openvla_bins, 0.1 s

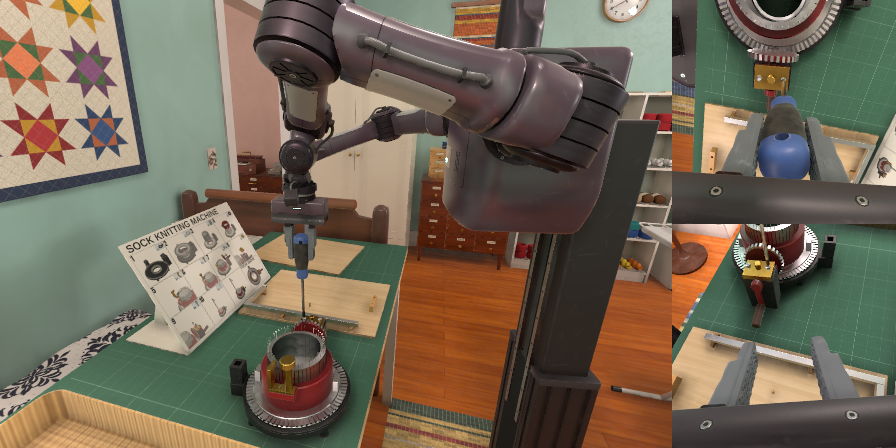R -110 38 953, 4 85 -52, -100 1 -6, 44. L -74 63 734, 0 95 31, -99 -6 15, 33. Base. Camera 560, 0 -95 -32

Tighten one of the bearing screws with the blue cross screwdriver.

128 128 128 128 128 128 102 128 128 128 128 83 113 0 128 128 128
